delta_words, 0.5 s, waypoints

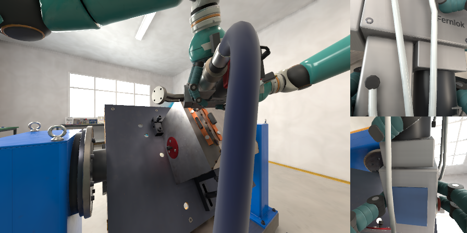R 141 -62 385, -96 23 17, -20 -97 15, 54, tips 0 -29 146, 12 39 146, -12 46 147. L 105 -52 303, 27 88 40, 96 -29 0, 71, tips 0 51 144, 12 -38 146, -12 -35 145. Base. Head 3 0. Camera 1098, 0 0 100, 100 0 0

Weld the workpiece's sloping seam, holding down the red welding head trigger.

R right 1 down 3 near 5 tipaway 0 close 15t500526492i500476495m500482499 L right 1 up 1 near 5 tipleft 1 close 15t500471497i500522496m500520497
